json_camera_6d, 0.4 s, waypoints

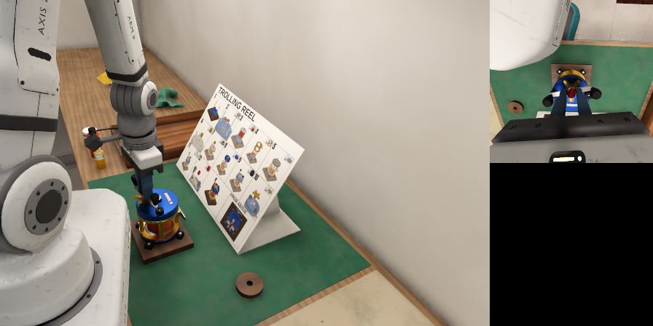R -222 60 766, -7 83 56, -59 -48 64, 19. Base. Camera 1450, 7 -83 -55
{"arm": {"position": [-0.222, 0.060, 0.766], "rotation": [-0.801, 0.285, -0.526, -0.594, -0.482, 0.644], "gripper": 0.019}, "base": [0.000, 0.000, 0.000]}

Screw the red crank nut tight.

{"arm": {"position": [-0.222, 0.060, 0.765], "rotation": [-0.822, 0.265, -0.503, -0.564, -0.492, 0.663], "gripper": 0.000}, "base": [0.000, 0.000, 0.000]}
